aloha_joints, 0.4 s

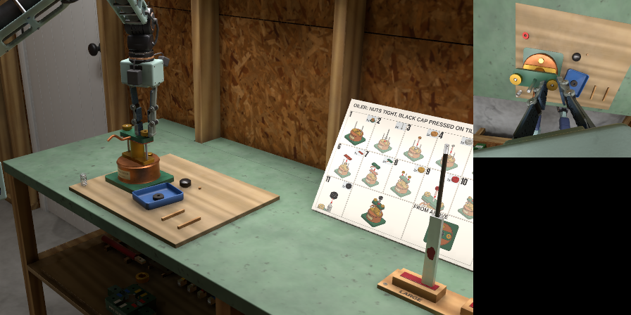R joints 31 53 57 94 -49 62 -164, 557 60 179, -1 1 -100, 41 -91 -1, 26. Torso joints 427. Base. Camera -305 -1131 650, 66 66 -36, 70 -71 0
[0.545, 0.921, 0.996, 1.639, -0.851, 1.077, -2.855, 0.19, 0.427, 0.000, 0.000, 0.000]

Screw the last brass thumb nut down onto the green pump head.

[0.540, 0.915, 0.985, 1.640, -0.841, 1.070, -2.808, 0.00, 0.427, 0.000, 0.000, 0.000]
